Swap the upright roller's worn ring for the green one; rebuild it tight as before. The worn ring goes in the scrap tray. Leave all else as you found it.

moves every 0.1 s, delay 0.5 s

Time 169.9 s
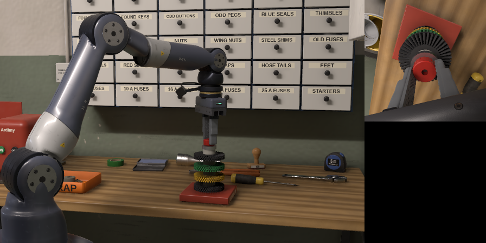C507 R521558599500600500462500592031e455484549

R500500501499559500500
R500500501499560500500
R500500501499560500500
R501500502500559500500
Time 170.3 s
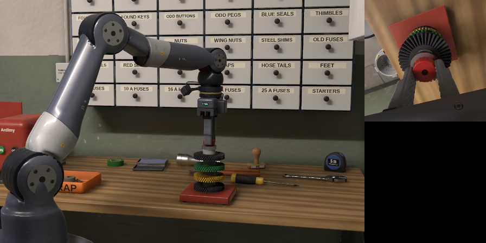C507 R521558599500600500529500596031e455484549

R501500502500559500500
R501500502500559500500
R502500502500560500500
R502500501500560499500
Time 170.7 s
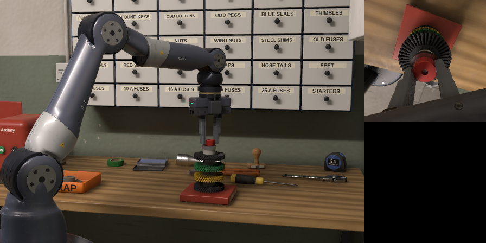C507 R521558598500600500596500527031e454484549

R503500501500560499500
R503500501500560499500
R503500500500559499500
R503500500499559499500
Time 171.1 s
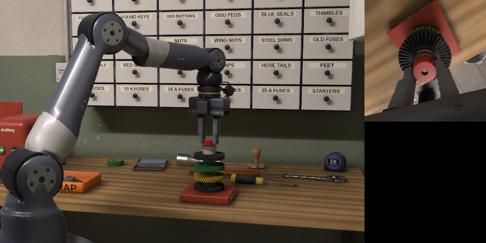C507 R520558598500600499582500442031e454484549

R503500500499560499500
R503500499499559499500
R503500499499559499500
R502500498499559499500
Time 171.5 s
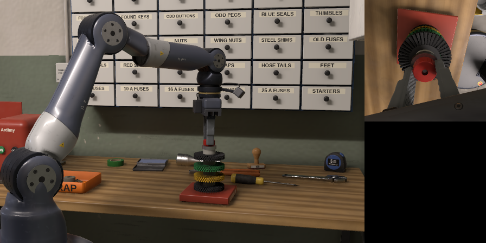C507 R520558599499600500505500400031e455484549

R502500498498559500500
R502500498498560500500
R501500498499558500500
R501500498499548500500
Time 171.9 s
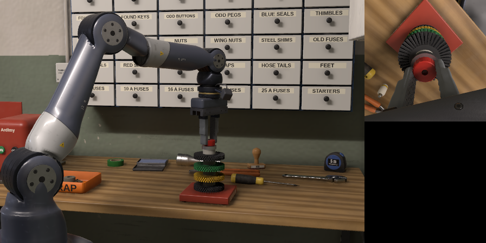C507 R520558599499600501425500434031e455484549

R501500498499537500500
R500500498500520500500
hold
hold
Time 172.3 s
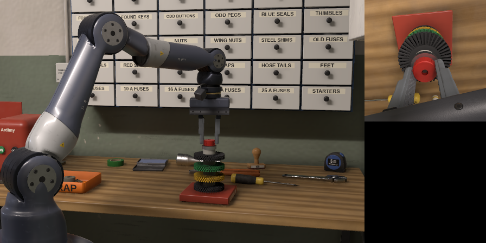C507 R521558599500600500400500505031e455484549

hold
R500500498500500500510
hold
hold
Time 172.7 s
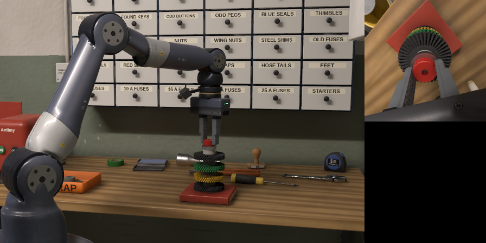C507 R521558599500600500424500565030e455484549

hold
R500499500500492500500
R500499500500479500500
R500499500500465500500
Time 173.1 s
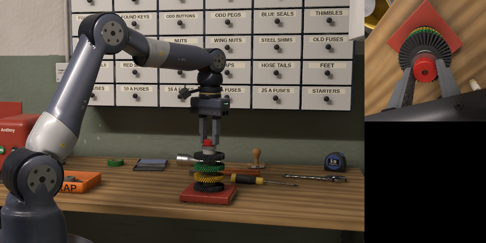C507 R521558599500600500425500566037e455484549

R499499499500451500500
R499499499500443500500
R499499499500441500500
R500500500501441500500
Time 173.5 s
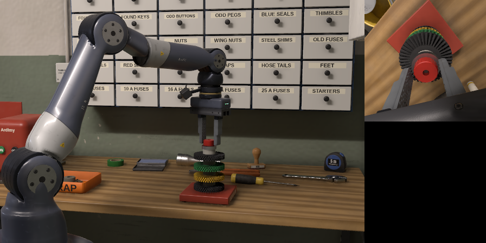C507 R521558599500600500419500559040e455484549

R500500500501441500500
R500500499500440500500
R499499499500439500500
R499499499500440500500
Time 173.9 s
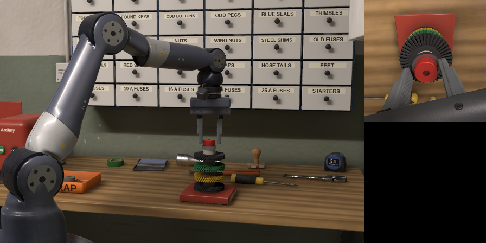C507 R521558599500600500401500489040e455484549

R500499499500441500500
R500500500500441500500
R500500500500441500500
R499499499500442500500
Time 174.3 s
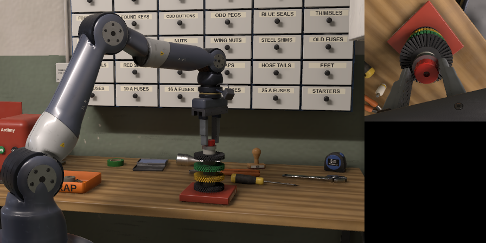C507 R521558599500600500447500415040e455484549

R499499499500441501500
R500500499500440501500
R500500499501441500500
R500499499501441500500
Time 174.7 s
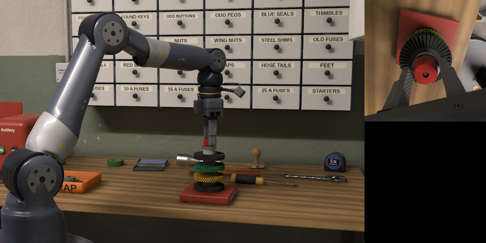C507 R521558599500600500533500406040e455484549

R499499499500440500500
R499500500500441500500
R499499500501441500500
R500499499501441500500
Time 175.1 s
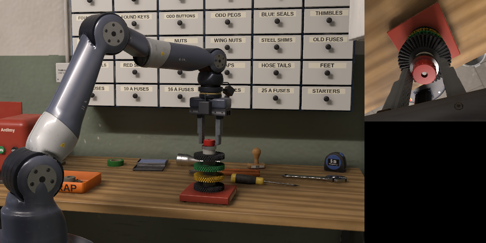C507 R521558599500600500594500466040e455484549

R500499499500441500500
R500500499500441500500
R500500500501440500500
R500499500501447500500
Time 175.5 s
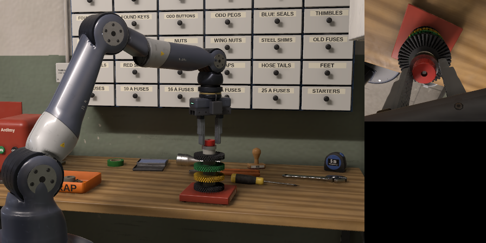C507 R521558599500600500585500553040e455484549

R499499499500457499500
R499500499500471499460
R499500500500488500500
hold
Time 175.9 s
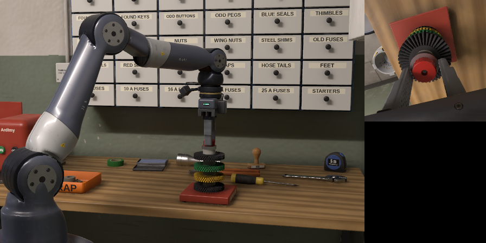C507 R521558599499600500513500599040e455484549

R500499499
hold
hold
R500499499500506500500
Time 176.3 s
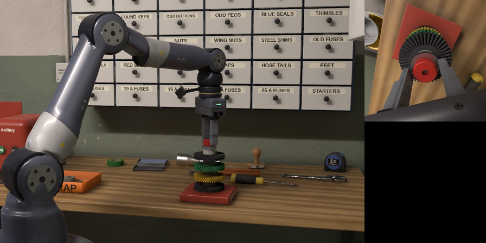C507 R521558599500600500461500592040e455484549

R500499499500516500500
R500499499500528500500
R500499499500538500500
R500499499500544500500
R500499500500546500500
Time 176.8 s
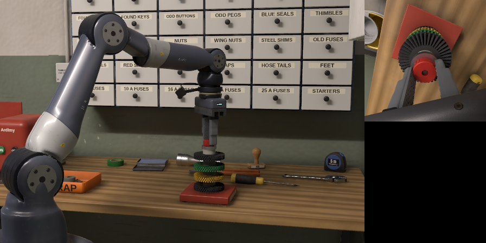C507 R521558599500600500458500591031e455484549

R500499500500546500500
R500499500500546500500
R500499500500547500500
R500499501500546500500
